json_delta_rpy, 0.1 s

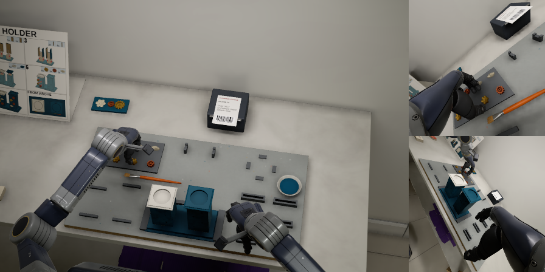R 409 -177 195, 0 0 -100, 87 50 0, 83, tips 15 -2 124, 24 95 126, 7 96 125, -10 40 66, -22 39 59. L 681 187 69, 0 0 -100, -100 1 0, 34, tips 15 -22 125, 24 -71 125, 6 -71 125, -9 -40 66, -21 -40 59. Base. Camera -311 -239 1621, 57 12 -81, 18 -98 -2

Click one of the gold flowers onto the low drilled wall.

{"left": {"position": {"x": 0.0, "y": 0.1, "z": -4.4}, "grip": 0.36}}
